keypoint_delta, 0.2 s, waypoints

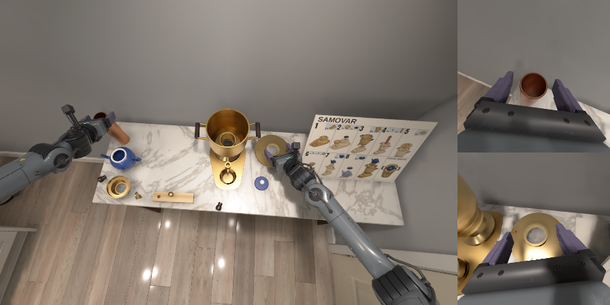R 205 834 333, -21 62 75, 96 0 28, 88. L -493 715 420, -15 59 79, 98 0 19, 80. Base. Head 5 69. Camera 917, 0 93 36, 100 0 0

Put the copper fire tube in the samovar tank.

R501500500 L498519511502499500501499501 E500500
